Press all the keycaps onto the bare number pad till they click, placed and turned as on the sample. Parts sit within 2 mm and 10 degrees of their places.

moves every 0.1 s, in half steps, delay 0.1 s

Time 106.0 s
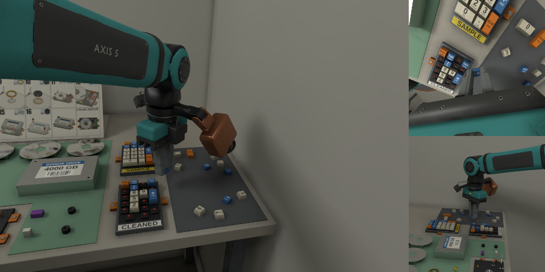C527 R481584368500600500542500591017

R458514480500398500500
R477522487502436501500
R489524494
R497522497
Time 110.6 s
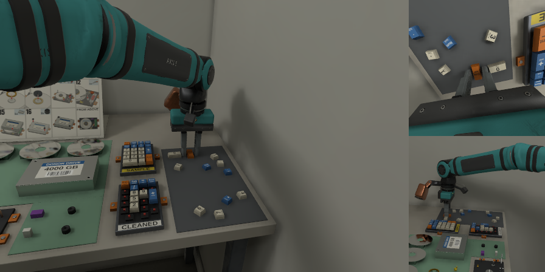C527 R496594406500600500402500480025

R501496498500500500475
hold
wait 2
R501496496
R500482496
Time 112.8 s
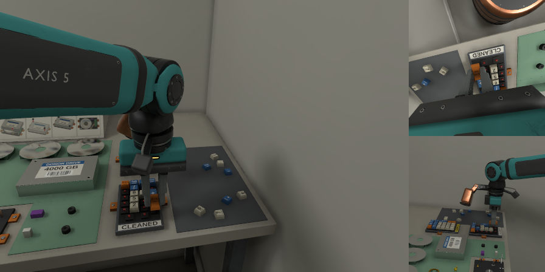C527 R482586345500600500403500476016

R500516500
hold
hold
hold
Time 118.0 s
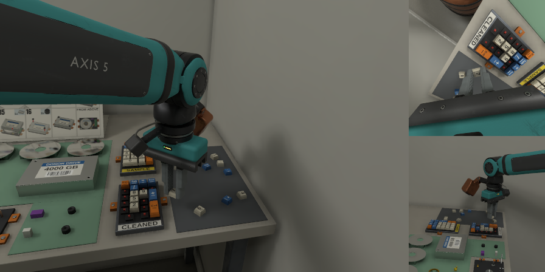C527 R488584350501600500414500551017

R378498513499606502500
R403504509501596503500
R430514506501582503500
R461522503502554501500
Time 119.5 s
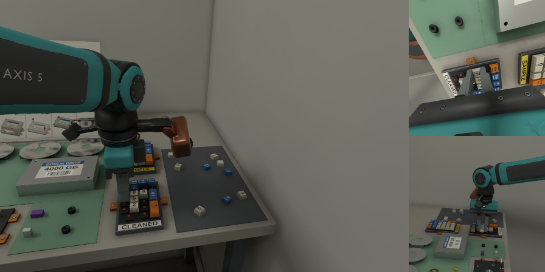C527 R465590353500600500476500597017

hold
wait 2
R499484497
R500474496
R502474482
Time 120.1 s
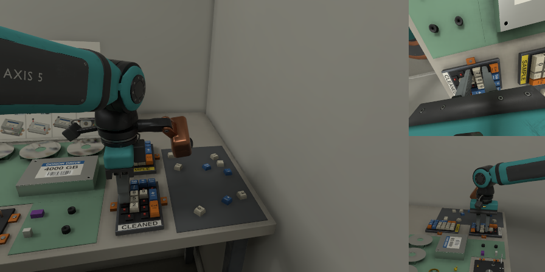C527 R465589353500600500476500597025

R507488469
R507504470
R504514482
R502522494
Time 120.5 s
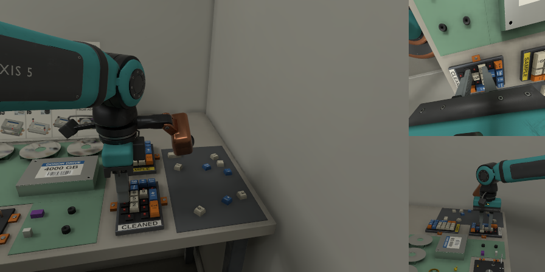C527 R466587349500600500476500597025

R501524498
R501522498
hold
hold
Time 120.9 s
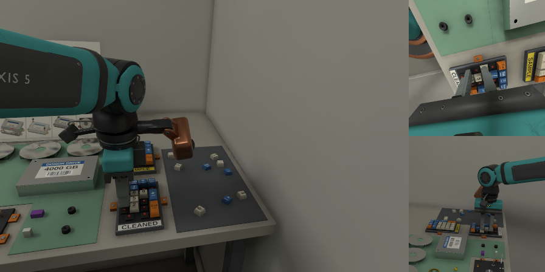C527 R466588349500600501476499597025

R501500498
R501484503496496499500
R514472524498478499500
R532468552498458499500
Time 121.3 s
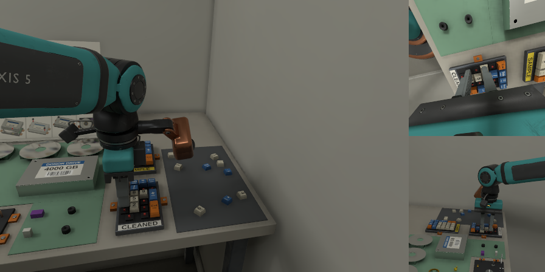C527 R466588349500600501476499597025

R551476583500440500500
R562488604500430500500
R569494615500426500500
R570496617501424498500
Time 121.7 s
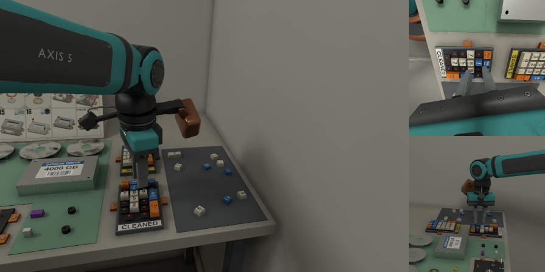C527 R472584359500600500452500588025

R567498612501424498500
R561502601503426499500
R548520577502436501500
R534540553502448501500
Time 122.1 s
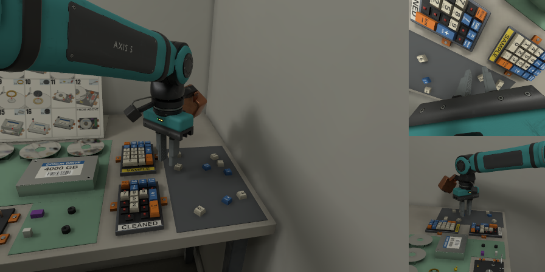C527 R485584381500600500415500553025

R518548528500468500500
R507542511
R502528501
R501516498
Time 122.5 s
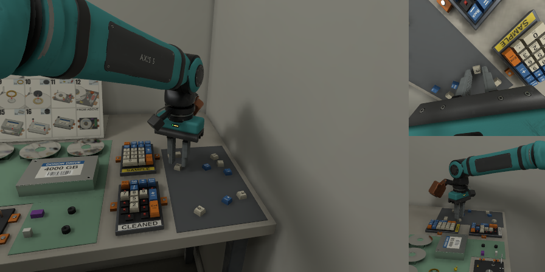C527 R489591388500600499405500531025

hold
R499502497
hold
hold
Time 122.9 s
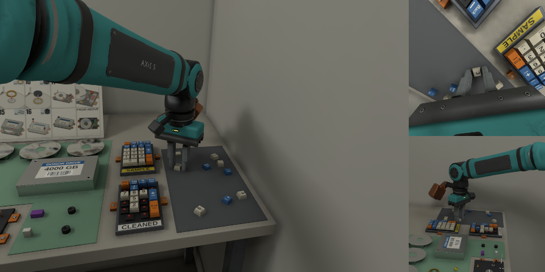C527 R489594388500600500405500531025

hold
R501498498502500501475
hold
hold
hold
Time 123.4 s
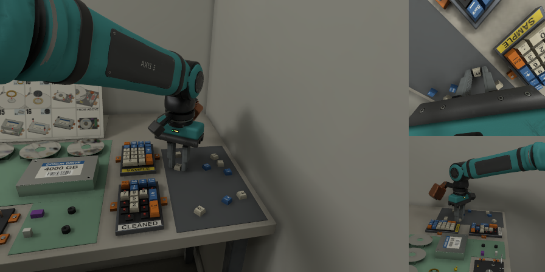C527 R489594388500600500405500531025

hold
hold
R499494497
R499480497
R498464493500502500500
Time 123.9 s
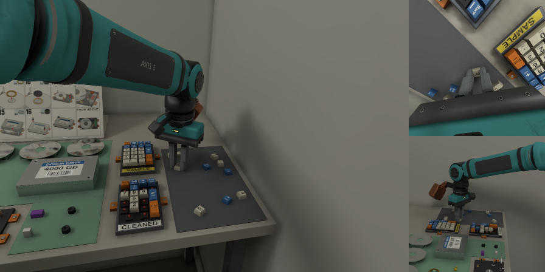C527 R489594388500600500405500531017

R491446471500520500500
R483440441500542500500
R472452407500562500500
R466476385500570500500
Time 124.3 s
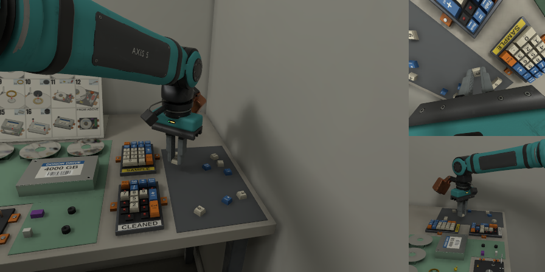C527 R488586383500600500411500545017

R461492375500574500500
R461498373500574500500
R463498375498574499500
R466500385498572499500
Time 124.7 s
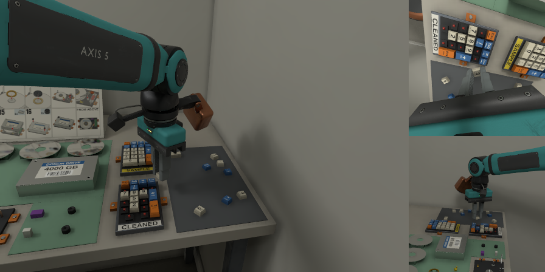C527 R481584362500600501439499579017

R473506411497564501500
R482514438499552502500
R491522467500534500500
R495524485
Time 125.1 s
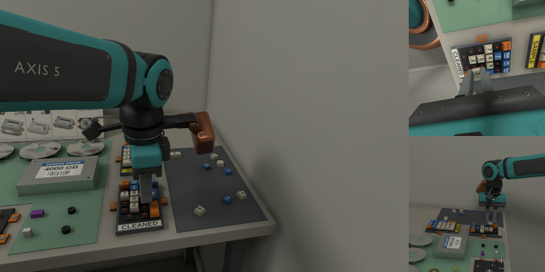C527 R477586347500600501472499596017

R498522495
R498516499500500500500
R500510500
hold
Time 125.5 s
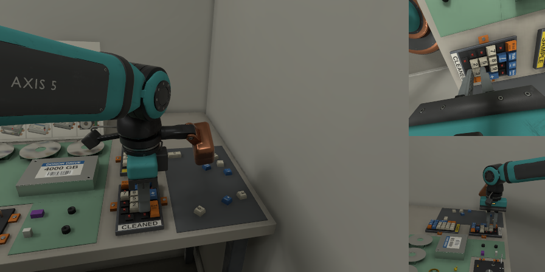C527 R476589346500600500476500597017

hold
R501498498500500500510
R501498498500500500508
hold
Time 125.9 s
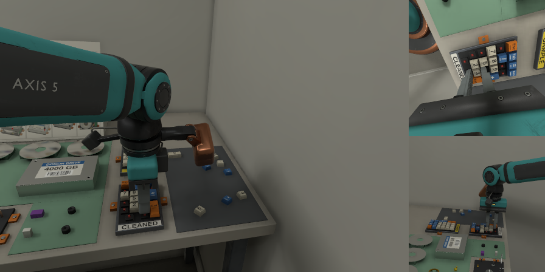C527 R476590346500600500476500597026

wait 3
R499486497
R500474496
R502474482
R507486469
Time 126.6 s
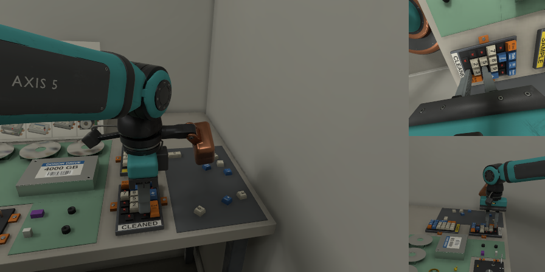C527 R476589346500600500476500597025

R507504470
R502514482
R500524494
R499526497
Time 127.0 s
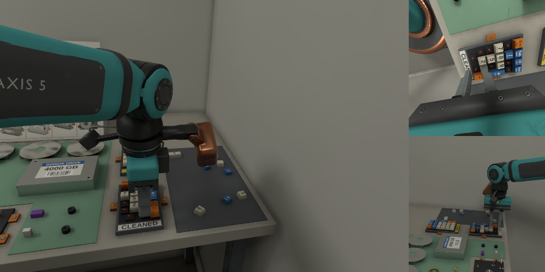C527 R477588342500600500476500597025

R501526498
R500522500
R500502500
R501484498
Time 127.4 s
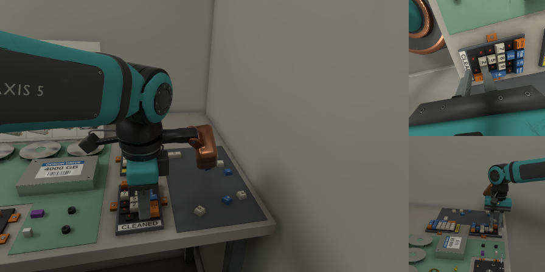C527 R477588342500600502476498597025

R501482498
R499482497
hold
hold
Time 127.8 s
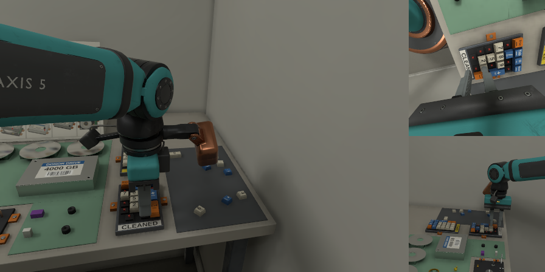C527 R478587342500600501476499597025

hold
R520490520500472500533
R543482546500442500500
R570484575500418500500
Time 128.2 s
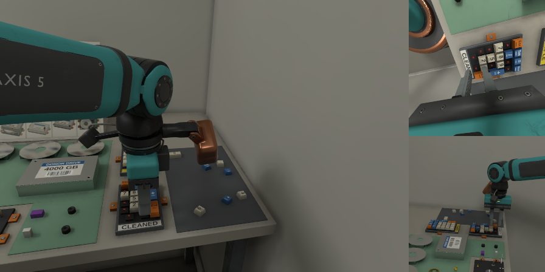C527 R478586342500600500473500596026

R586490591500408500500
R594496598501404498500
R597498602501402498500
R595498601501402498500
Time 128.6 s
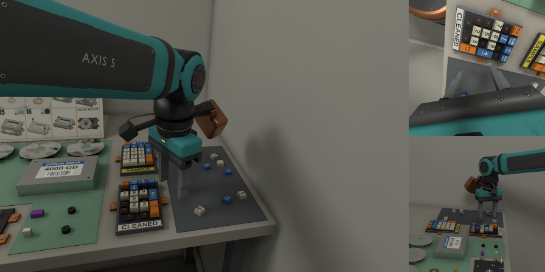C527 R492584357500600500428500570058

R595500601500402500500
R593506596500402500500
R585514589502404501500
R567526567503416499500
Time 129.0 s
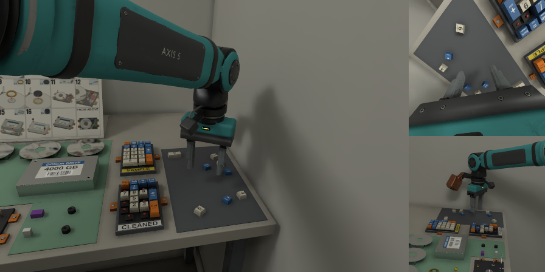C527 R508584375500600499402500518058

R545532546503430499500
R523536523501456498500
R509534510
R502528501
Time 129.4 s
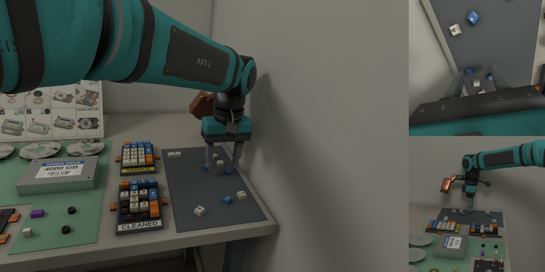C527 R518590385500600500403500474058

R499518497
hold
hold
hold
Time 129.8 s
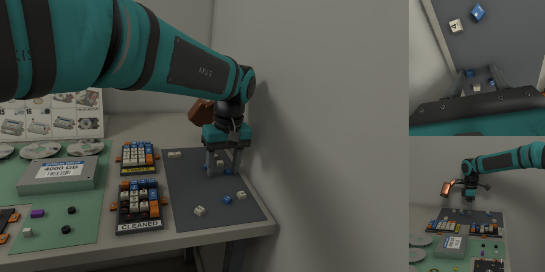C527 R518594385500600500404500472058

hold
R498498499500500500460
R498498499500500500460
R500498500500500500460
R501496498500500500468
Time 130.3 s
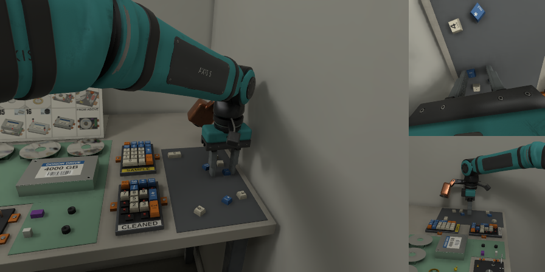C527 R518594385500600500404500472032

hold
hold
R499488497
R499474497
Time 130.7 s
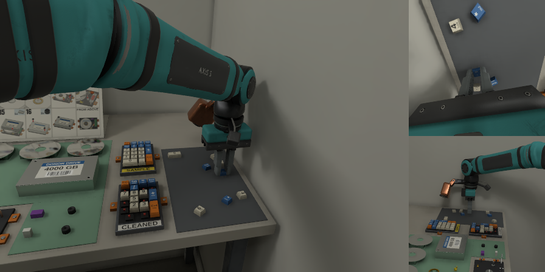C527 R518594385500600500404500472016

R484456490
R460442475
R429446457502502501500
R401464440
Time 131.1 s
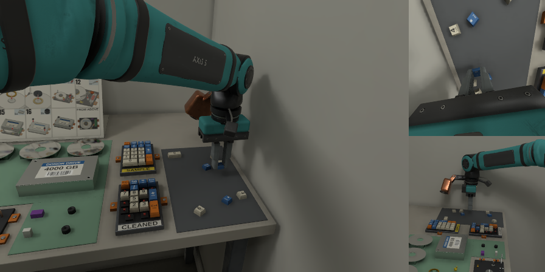C527 R516588384500600500404500472016

R385484430500504500500
R378496427499504502500
R381498429499504502500
R388498433499504502500
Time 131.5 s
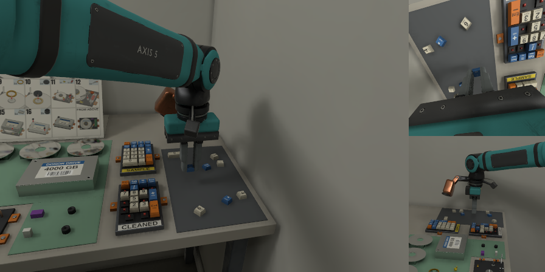C527 R495584371501600500404501474016

R404502441
R429510455
R457518471
R480524486
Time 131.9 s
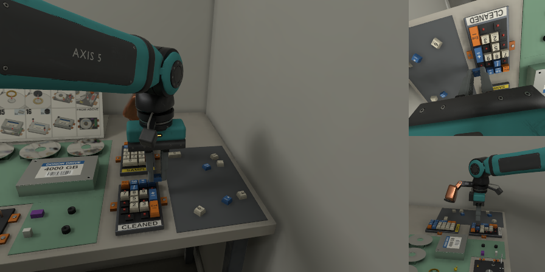C527 R479585362500600500403500475016

R491524495500502500500
R499520497
R501512498
hold
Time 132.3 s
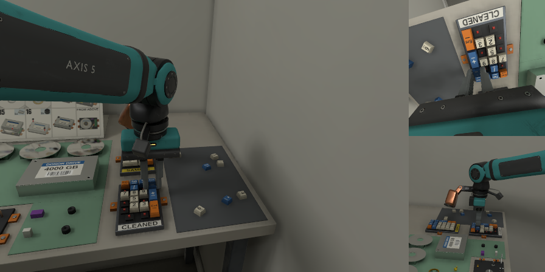C527 R478589361500600500403500476016

hold
hold
R499498497500500500510
R499498497500500500509
hold
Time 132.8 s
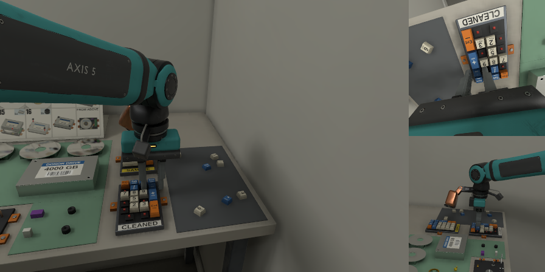C527 R478590361500600500403500476026

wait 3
R501484498
R503474499
R516474504
R530488507
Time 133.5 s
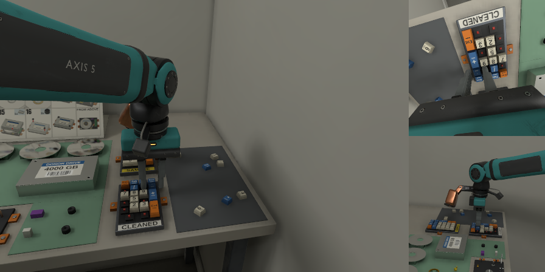C527 R478589361500600500403500476025

R528504506
R516516504
R503522499
R501526498
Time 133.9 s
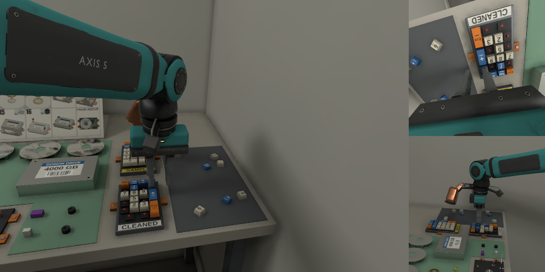C527 R482587362500600500403500476025

R499524497
R501520498
R501504498
R499486497
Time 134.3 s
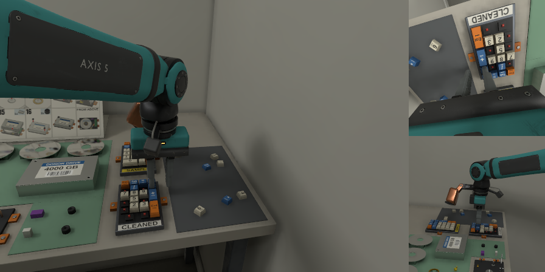C527 R482588362499600500403499476025

R499482497
R499482497
hold
hold
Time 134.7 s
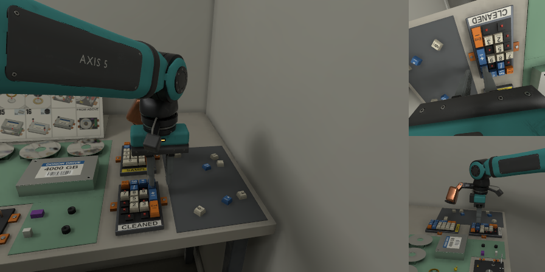C527 R482587362500600500403500476025

hold
R520488527500494500513
R541482556500486500500
R567484591500480500500
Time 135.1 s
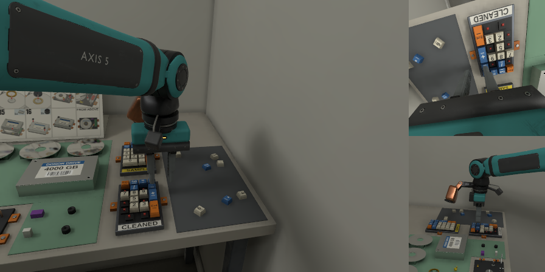C527 R483585364500600500403500474038

R581490609500478500500
R589494618502478501500
R590498620502478501500
R588506615501478498500
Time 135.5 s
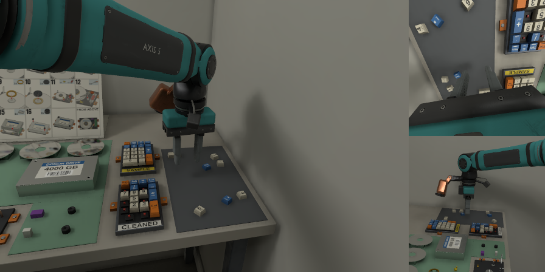C527 R497584383500600500408500462038

R580514606501478498500
R563526583501480498500
R543534556500484500500
R523536530
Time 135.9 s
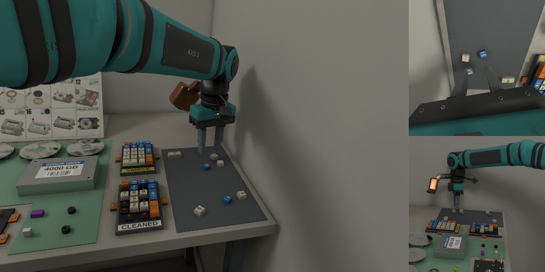C527 R510587401500600500413500451038

R509534512503496499500
R502526501
R499516497
R499506497500500500500
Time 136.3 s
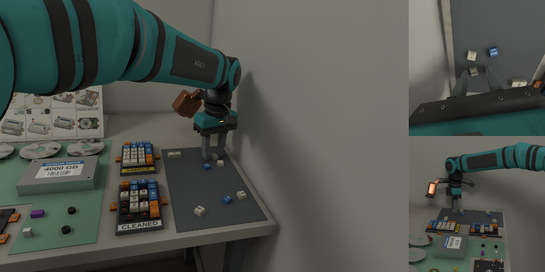C527 R512593403500600500415500448038

hold
hold
R501498498
hold
R501498498500500500462
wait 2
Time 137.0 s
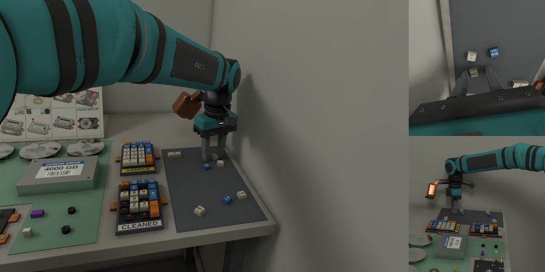C527 R512594403500600500415500448038

hold
hold
hold
hold
hold
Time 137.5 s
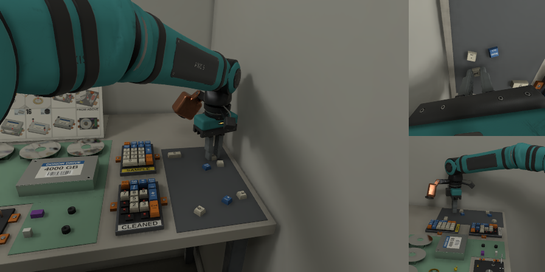C527 R512594403500600500415500448017

R499494497
R499480497
R496464492500496500500
R481446472500482500500
R461440445500462500500
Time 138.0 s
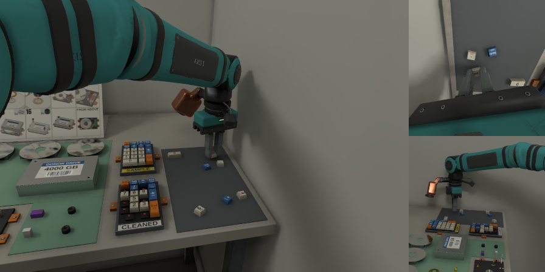C527 R512591403500600500415500447017

R437454415500448500500
R422474394500440500500
R415492384500436500500
R410498380500436500500
